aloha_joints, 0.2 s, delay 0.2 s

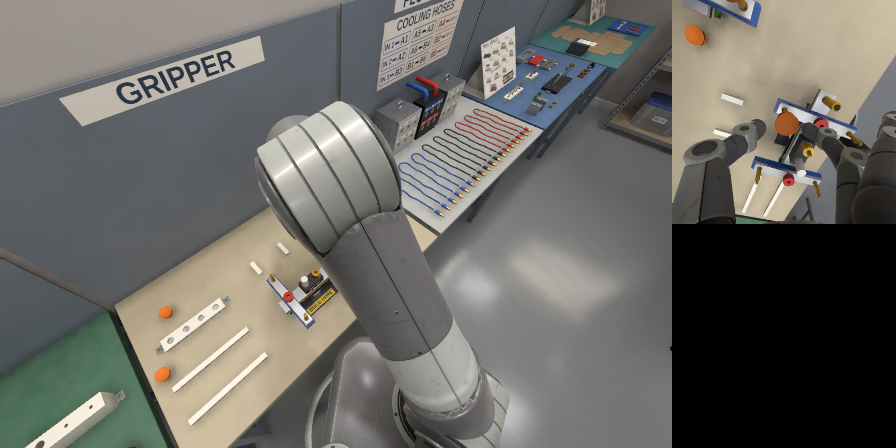R joints -65 32 -32 106 3 57 117, 466 321 1046, 0 -5 -100, -31 -95 5, 48, tips 0 -37 176, 30 124 157, 0 35 178, -30 117 164. Torso joints 865. Base. Camera 13 168 1725, 59 10 -80, 17 -99 0
[-1.133, 0.560, -0.552, 1.858, 0.060, 0.990, 2.044, 0.32, 0.000, -0.037, 0.176, 0.030, 0.124, 0.157, 0.000, 0.035, 0.178, -0.030, 0.117, 0.164, 0.865, 0.000, 0.000, 0.000]

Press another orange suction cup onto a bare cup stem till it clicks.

[-1.200, 0.687, -0.602, 1.594, -0.003, 1.117, 2.217, 0.32, 0.000, -0.038, 0.176, 0.030, 0.125, 0.157, 0.000, 0.035, 0.177, -0.030, 0.124, 0.157, 0.864, 0.000, 0.000, 0.000]
